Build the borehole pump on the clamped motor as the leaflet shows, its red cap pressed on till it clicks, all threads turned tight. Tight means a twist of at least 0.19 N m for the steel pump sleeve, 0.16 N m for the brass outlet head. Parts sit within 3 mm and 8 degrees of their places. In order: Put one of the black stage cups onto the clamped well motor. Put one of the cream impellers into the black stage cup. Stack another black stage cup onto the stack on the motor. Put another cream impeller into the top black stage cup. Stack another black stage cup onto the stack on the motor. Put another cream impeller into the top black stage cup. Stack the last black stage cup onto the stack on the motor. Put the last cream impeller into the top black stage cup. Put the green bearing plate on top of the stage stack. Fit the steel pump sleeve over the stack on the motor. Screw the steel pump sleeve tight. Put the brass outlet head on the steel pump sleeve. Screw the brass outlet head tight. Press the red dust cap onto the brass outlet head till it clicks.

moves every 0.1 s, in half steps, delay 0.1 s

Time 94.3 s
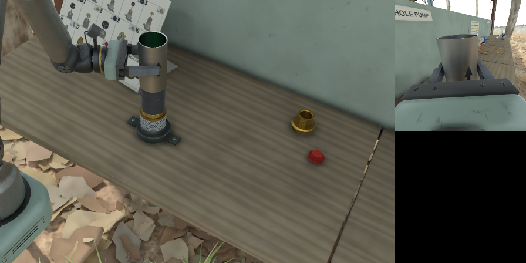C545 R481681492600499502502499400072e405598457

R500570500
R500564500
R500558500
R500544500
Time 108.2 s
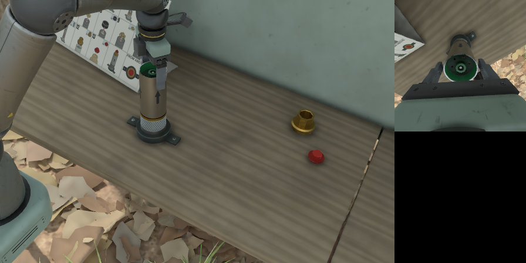C545 R477694492500600500555500416085e441599418

R500500500500434500500e537524474
R500500500500462500500
R502500500500486500500e516510489
hold
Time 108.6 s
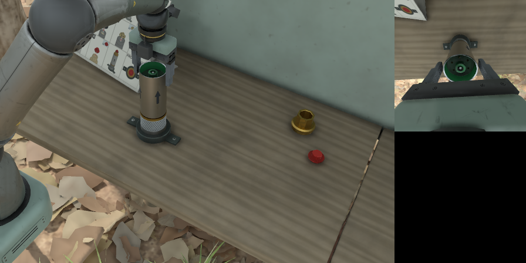C545 R477694492500600500589500454085e448604413

hold
R500500500500502500473
R500500500
hold
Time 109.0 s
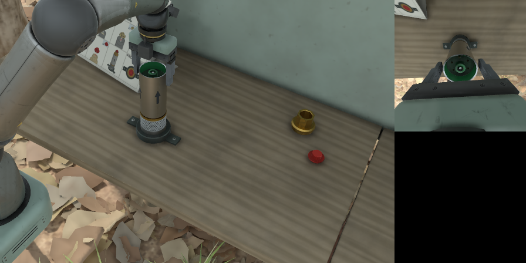C545 R477694492500600500589500455071e448604412

hold
hold
R500500500500520500500e508506494
R500500500500546500500
R500500500500574500500e484488509
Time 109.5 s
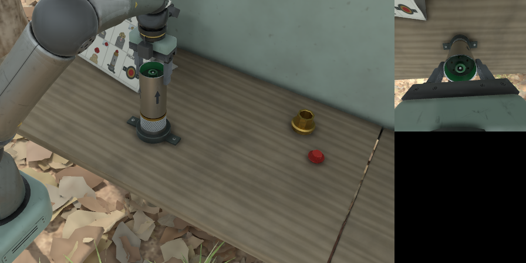C545 R477694492500600500586500449072e449605412

R498502500500596500500
R498502500502606500500e455472530
R498502500502608500500
R498500500500608500500
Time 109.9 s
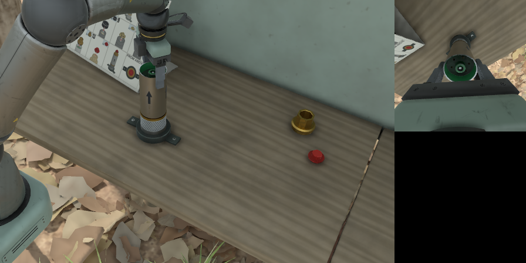C545 R477694492500600500536500407072e443601416

R498500502500608500500
R498500502500610500500
R498500502500610500500
R498500502500608500500
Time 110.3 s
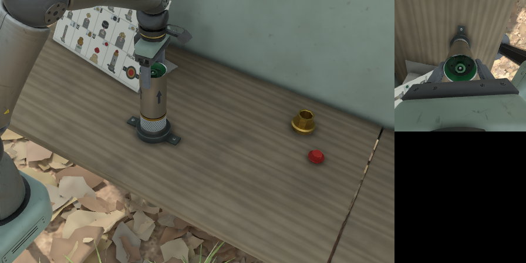C545 R477694492500600500455500411072e435597422

R498500502500608500500
R498500504500608500500
R500500504500608500500e487496513
R500500504500608500500
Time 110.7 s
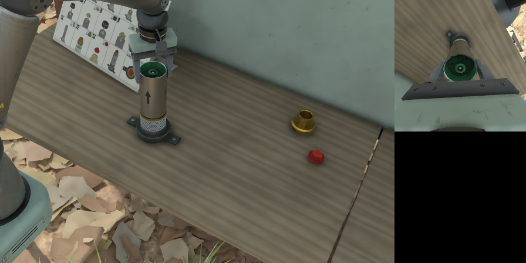C545 R477694492500600500404500473072e430595426

R500500504500608500500
R500500504500608500500
R500500504500610500500
R502500504500610500500
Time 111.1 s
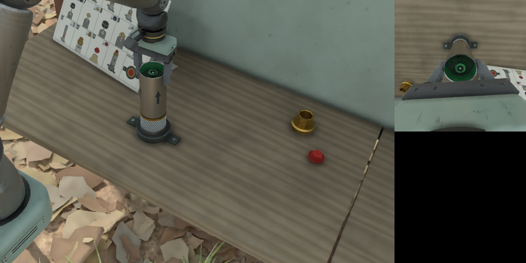C545 R477694492500600500421500561072e426594430

R502500504500608500500
R502500504500608500500
R502500502500608500500e494498506
R502500502500608500500
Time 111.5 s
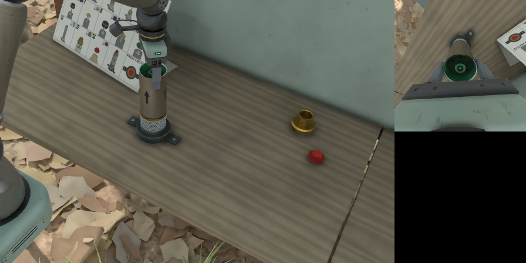C545 R477694492500600500482500598072e424593432

R502500502500608500500
R502500502500610500500
R502500502500610500500
R502500500500608500500
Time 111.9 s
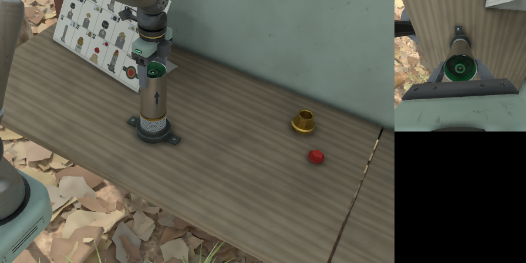C545 R477694492500600500569500573072e421593435

R502500500500608500500
R502500500500608500500
R500500500500608500500
R500500500500596500500
